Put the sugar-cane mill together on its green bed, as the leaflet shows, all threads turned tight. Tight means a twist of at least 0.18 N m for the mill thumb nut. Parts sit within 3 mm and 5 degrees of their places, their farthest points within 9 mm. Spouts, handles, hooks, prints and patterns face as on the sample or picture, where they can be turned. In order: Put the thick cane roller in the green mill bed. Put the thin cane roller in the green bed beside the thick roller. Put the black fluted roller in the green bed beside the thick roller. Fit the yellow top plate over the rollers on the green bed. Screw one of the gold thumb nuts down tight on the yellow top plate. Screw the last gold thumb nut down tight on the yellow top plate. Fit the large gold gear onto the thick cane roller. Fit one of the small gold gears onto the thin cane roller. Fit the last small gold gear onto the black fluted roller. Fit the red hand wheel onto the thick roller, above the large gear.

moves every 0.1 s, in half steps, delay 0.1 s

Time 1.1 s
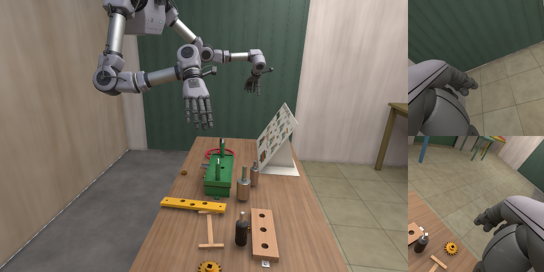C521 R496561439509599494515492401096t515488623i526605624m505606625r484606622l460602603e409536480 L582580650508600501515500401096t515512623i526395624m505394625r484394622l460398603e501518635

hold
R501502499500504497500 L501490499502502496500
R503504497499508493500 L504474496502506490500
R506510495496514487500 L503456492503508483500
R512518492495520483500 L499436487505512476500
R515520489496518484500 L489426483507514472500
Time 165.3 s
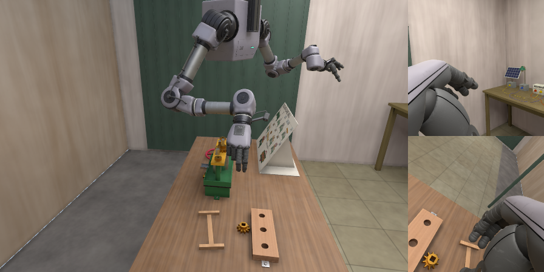C521 R529600436500600500474500403036t515521624i523572625m505572625r489540566l473538559e465559505 L695546614576565504462550422096t515512623i526395624m505394625r484394622l460398603e613545665

R502544484
R504564475500502500500
R504578469
R504586469500502500500
R502590470
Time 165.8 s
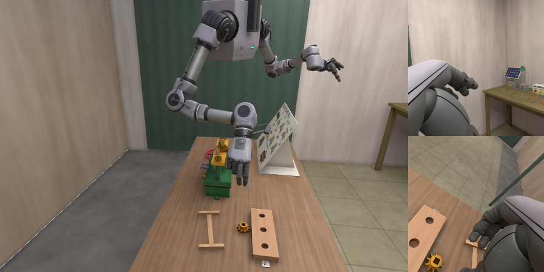C521 R529613431500600500473500404036t515521624i523572625m505572625r489540566l473538559e471562506 L695546614576565504462550422096t515512623i526395624m505394625r484394622l460398603e613545665

R504586472499502499500
R504582475
R502568482500502500500
R500548489
R500526494
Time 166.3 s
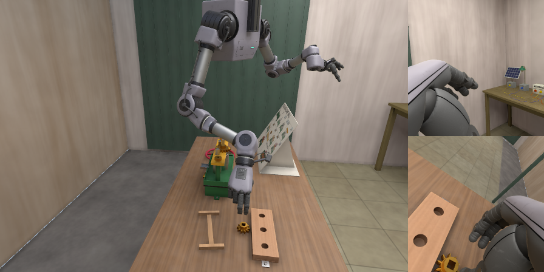C521 R530636424500600501472501404036t515521624i523572625m505572625r489540566l473538559e483567506 L695546614576565504462550422096t515512623i526395624m505394625r484394622l460398603e613545665

hold
hold
hold
R500518500
R500538500499502501500
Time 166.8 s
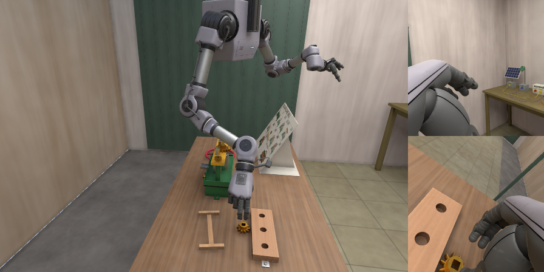C521 R530639424500600500471500404036t515521624i523572625m505572625r489540566l473538559e485567506 L695546614576565504462550422096t515512623i526395624m505394625r484394622l460398603e613545665

R501546501
R500546500t500501500i500499500m500499500
R499540499t500504500i500496500m500495500
R501532499
R500518500t500504500i500496500m500495500
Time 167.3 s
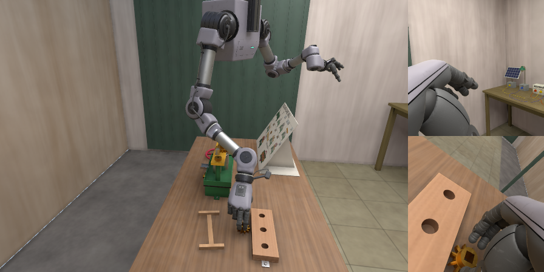C521 R530651424499600500471500404031t515523624i523570625m505569625r489540566l473538559e491569507 L695546614576565504462550422096t515512623i526395624m505394625r484394622l460398603e613545665

R500506500t500504500i500496500m500495500
Rt500504500i500496500m500495500
Rt500499500i500501500m500495500
Rm500495500
Rt501513497i499493499m500495498r500500499l500500499
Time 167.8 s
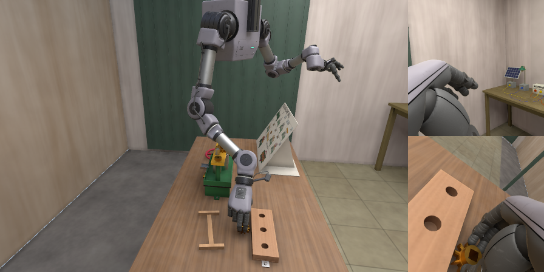C521 R530652424499600500471500404025t515525624i522567625m505563626r489540566l473538559e493569506 L695546614576565504462550422096t515512623i526395624m505394625r484394622l460398603e613545665

Rt502525493i499487497m500492496r500500497l500500497
Rt501518495i499492498m500495497
Rt502520494i499489496m500493496r500500497l500500498
Rt503522493i499487496m500490496r500500497l500500498
R500498500t503523492i499485495m500489495r500500497l500500498
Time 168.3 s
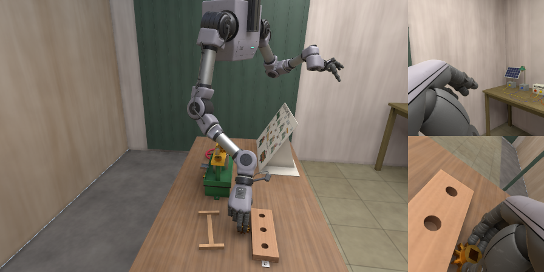C521 R530652424499600500470499404022t514528624i522567626m505563625r489540562l473538556e493569506 L695546614576565504462550422096t515512623i526395624m505394625r484394622l460398603e613545665

R500482500500496500500r500500497l500500498
R500464497500492500500i499488496r500501497l500501498
R505444487500484500500i499490497r500501497l500501498
R512428475500474500500t503525491i499489497m500487494l500501498
R515418464500468500500t503528489i499487496m500486493r500501498l500501498
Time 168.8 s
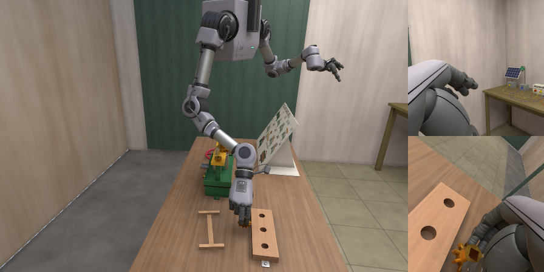C521 R531643422500600500480499402019t515529624i522564625m505563625r488541557l473539553e487568506 L695546614576565504462550423096t515512623i526395624m505394625r484394622l460398603e613545665

R518414458501464499500t504531487i499485495m500484492
R521410453501462499500t504532487r500502499l500501499
R521412450500464500500
R524412447500464500500
R526410446500464500500
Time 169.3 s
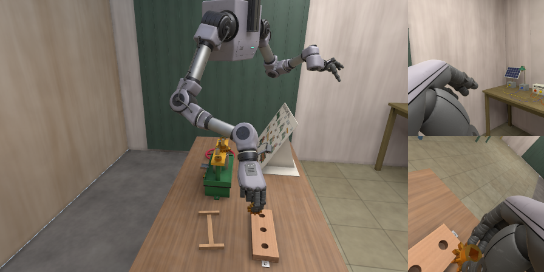C521 R536622411500600500510500400019t515530624i522564625m505563625r488543556l472540551e476560494 L695546614576565504461550422096t515512623i526395624m505394625r484394622l460398603e613545665

R524414447500466500500
R520424451500468500500
R517442462500476500500
R512458472500484500500
R507480488500492500500
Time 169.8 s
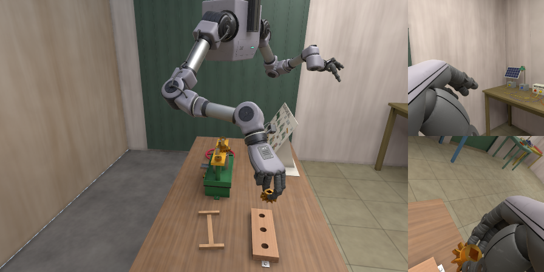C521 R542600397499600500540500408019t515530624i522564625m505563625r488543556l472540551e471547476 L695546614576565504462550422096t515512623i526395624m505394625r484394622l460398603e613545665

hold
hold
hold
hold
B496502500
B488507500
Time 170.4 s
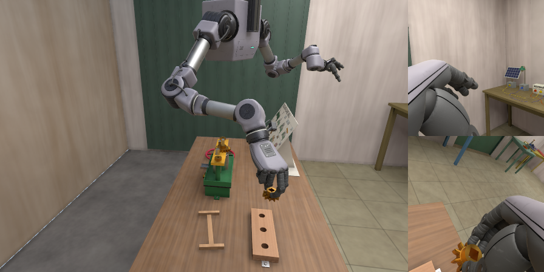C521 R543598396499600500542500409019t515530624i522564625m505563625r488543556l472540551e471545474 L695546614576565504462550422096t515512623i526395624m505394625r484394622l460398603e613545665

B480512500
B472517501
R499500501 B465521501
B460524500
B454527500
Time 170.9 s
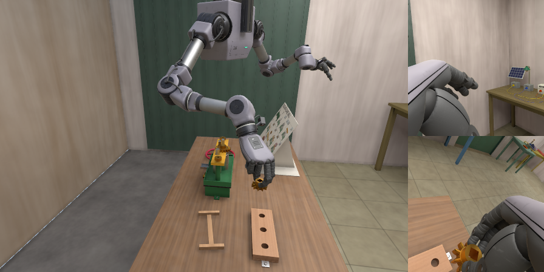C521 R536598411499600500543500410019t515530624i522564625m505563625r488543556l472540551e466545486 L688546629576565504462550422096t515512623i526395624m505394625r484394622l460398603e607545678

B449530501
B445533501
B442535501
B442534501
R502496496499500499500 B441535501
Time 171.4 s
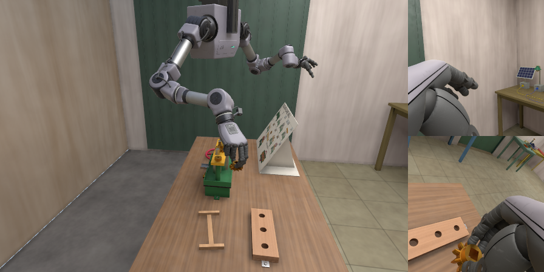C521 R523599443499600500543500410019t515530624i522564625m505563625r488543556l472540551e452545516 L674546661576565505462550422096t515512623i526395624m505394625r484394622l460398603e593545708

B441535500
B443535500
R500500500 B446532501
B450530501
B456526501
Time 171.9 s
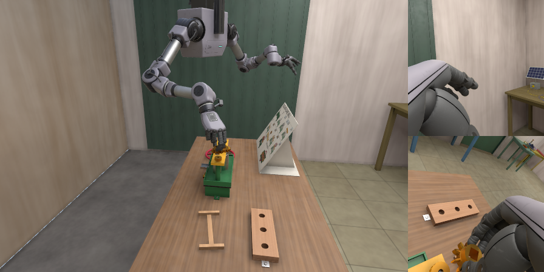C521 R509598472500600499543499410019t515530624i522564625m505563625r488543556l472540551e437545549 L660546691576565505462550422096t515512623i526395624m505394625r484394622l460398603e578545742

B462523500
B468519500
B475515500
B483510500
B491505500
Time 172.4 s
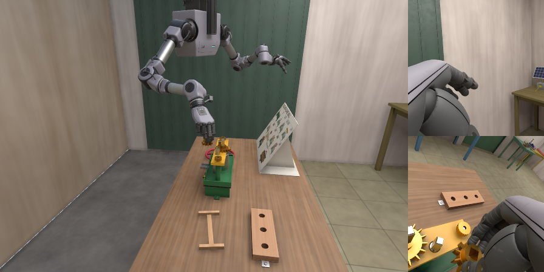C521 R499599494500600499543500410019t515530624i522564625m505563625r488543556l472540551e427545570 L650546713576565505462550422096t515512623i526395624m505394625r484394622l460398603e568545763

hold
hold
hold
hold
hold
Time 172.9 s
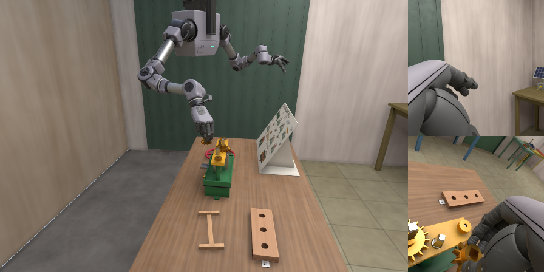C521 R499598496500600499543499410019t515530624i522564625m505563625r488543556l472540551e426545572 L650546714576565505462550422096t515512623i526395624m505394625r484394622l460398603e567545765

hold
R511498500500494500500
R524496499500488500500
R538498497500480500500
R544502497500476500500
R541508497500474500500
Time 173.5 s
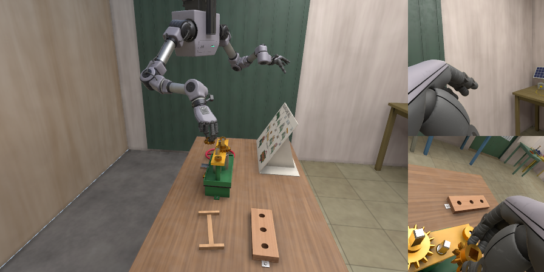C521 R503598495500600499551500414019t515530624i522564625m505563625r488543556l472540551e430547572 L649546715576565505462550422096t515512623i526395624m505394625r484394622l460398603e567545765

R534514498500474500500
R521516499500480500500
R508516500500488500500
hold
R500502500
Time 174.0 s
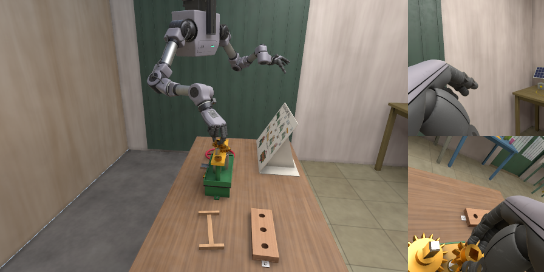C521 R511602495500600499567500426019t515530624i522564625m505563625r488543556l472540551e438551572 L649546715576565505462550422096t515512623i526395624m505394625r484394622l460398603e567545765

hold
hold
R500500500
R500504500501502499500
R499508501501504499500
R500510500t503531487m500483492
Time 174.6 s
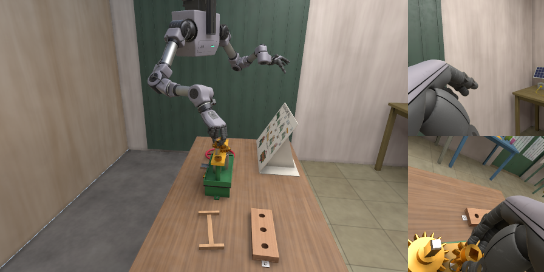C521 R511603495500600500566500425019t515530624i522564625m505563625r488543556l472540551e438551572 L649546715576565505462550422096t515512623i526395624m505394625r484394622l460398603e567545765

R500510500
R500510500
R500510500
R500510500
R500510500500506500500
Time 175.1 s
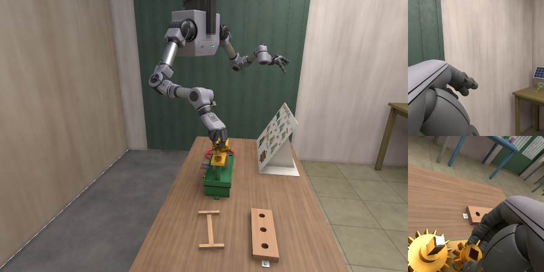C521 R511605495500600500566500425018t514530624i522564625m505563625r488543556l472540551e440553574 L649546715576565505462550422096t515512623i526395624m505394625r484394622l460398603e567545765

R500514500500514500500
R501516501500516500500
R499516501500514500500
R499514501500508500500
R500514500
